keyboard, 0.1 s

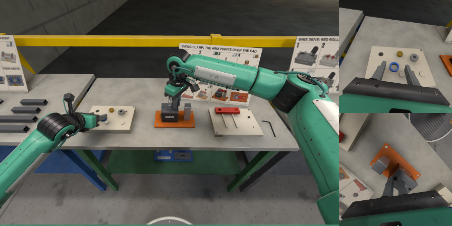R 32 447 484, 0 100 0, -62 0 -78, 13. L -326 477 442, 13 60 79, 99 0 -16, 54. Base. Head 0 46. Camera 1374, 0 72 69, 100 0 0

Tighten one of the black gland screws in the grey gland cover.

R> x13
